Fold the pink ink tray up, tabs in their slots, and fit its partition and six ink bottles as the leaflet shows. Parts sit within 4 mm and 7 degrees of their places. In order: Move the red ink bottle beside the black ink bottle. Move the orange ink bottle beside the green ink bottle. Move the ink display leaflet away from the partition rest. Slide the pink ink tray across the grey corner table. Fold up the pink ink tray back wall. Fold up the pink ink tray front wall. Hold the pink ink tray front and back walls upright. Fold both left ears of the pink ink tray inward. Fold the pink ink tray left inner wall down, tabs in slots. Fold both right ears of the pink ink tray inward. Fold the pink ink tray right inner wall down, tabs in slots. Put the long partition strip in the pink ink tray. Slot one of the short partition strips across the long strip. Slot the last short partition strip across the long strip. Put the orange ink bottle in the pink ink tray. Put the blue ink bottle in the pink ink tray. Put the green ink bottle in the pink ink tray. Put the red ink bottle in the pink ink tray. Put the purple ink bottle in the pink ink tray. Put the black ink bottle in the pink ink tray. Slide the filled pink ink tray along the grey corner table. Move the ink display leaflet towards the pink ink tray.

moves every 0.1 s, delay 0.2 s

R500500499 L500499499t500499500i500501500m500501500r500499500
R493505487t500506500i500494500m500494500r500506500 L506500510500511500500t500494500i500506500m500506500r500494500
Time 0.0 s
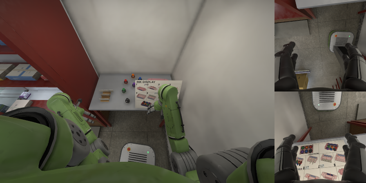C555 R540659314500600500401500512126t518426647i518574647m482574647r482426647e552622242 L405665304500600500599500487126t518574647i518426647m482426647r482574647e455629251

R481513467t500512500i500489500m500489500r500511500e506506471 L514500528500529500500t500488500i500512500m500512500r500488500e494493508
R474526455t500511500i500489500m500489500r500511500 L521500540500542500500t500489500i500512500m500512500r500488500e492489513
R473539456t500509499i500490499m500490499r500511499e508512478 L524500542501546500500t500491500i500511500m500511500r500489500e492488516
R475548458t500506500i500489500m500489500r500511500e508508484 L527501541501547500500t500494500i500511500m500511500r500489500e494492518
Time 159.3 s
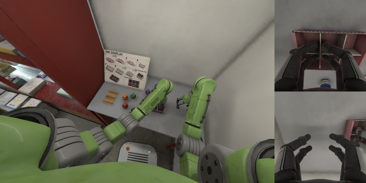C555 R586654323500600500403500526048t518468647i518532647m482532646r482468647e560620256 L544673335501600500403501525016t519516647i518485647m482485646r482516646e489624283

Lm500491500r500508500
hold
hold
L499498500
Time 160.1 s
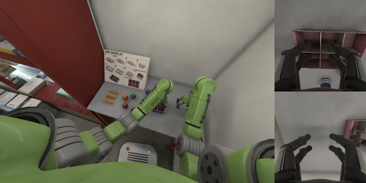C555 R586654323500600500403499526048t518468647i518532647m482532646r482468647e560620256 L544672335501600500403501525048t519532647i518468647m482468646r482532646e489624283

L473478508500498501500
L449487516500495501500
L435492521500493500500
L432492521500492500500
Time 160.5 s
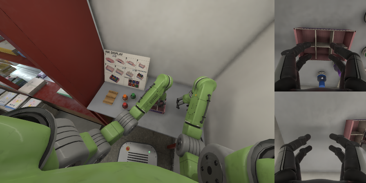C555 R586655323499600500403499526048t518468647i518532647m482532646r482468647e559620256 L537663337501600500403501523048t519532647i518468647m482468646r482532646e487621283

L432492520499492501500
L432493520499493501500
L433495520500493501500
L432497520500493501500
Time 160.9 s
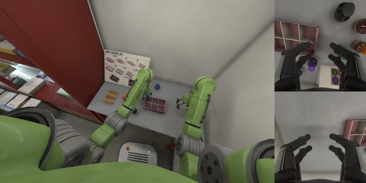C555 R586654323500600500403499526048t518468647i518532647m482532646r482468647e560620256 L511660346502600500401502513048t519532647i518468647m482468646r482532646e475622282

L432500520500492501500
L436504519500493501500
L456504514500495501500
L478502507
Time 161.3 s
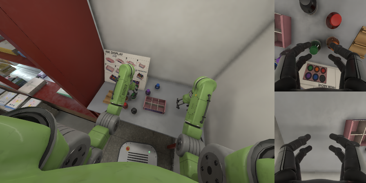C555 R586654323499600500403499526048t518468647i518532647m482532646r482468647e560620256 L484659354502600500400502503048t519532647i518468647m482468646r482532646e465621283

L493501502
L498500499
hold
hold
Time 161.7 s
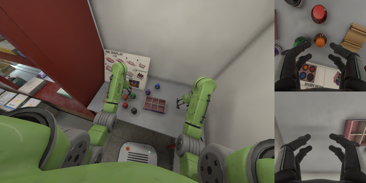C555 R586654323500600500403500526048t518468647i518532647m482532646r482468647e560620256 L475660357501600500400501500048t519532647i518468647m482468646r482532646e461621285

L500510500500500501500t500497500i500504500m500502500r500498500e500499499
L500519501t500491500i500509500m500508500r500492500e501503498
L501517501501500501500t500488500i500513500m500512500r500488500e500505498
L500509500t500488500i500513500m500512500r500488500
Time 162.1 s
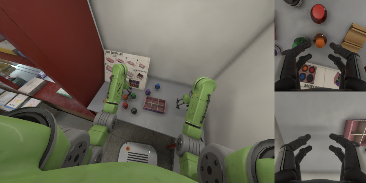C555 R586655323500600500403500526048t518468647i518532647m482532646r482468647e560620256 L475663357500600499400500500045t519530647i518470647m482469646r482531646e461621285

R500499499 Lt500495500i500506500m500511500r500489500
Lt500499500i500502499m500505500r500495500
Li500501499m500505500r500496500
Lt500494498i500509497m500504498r500496498
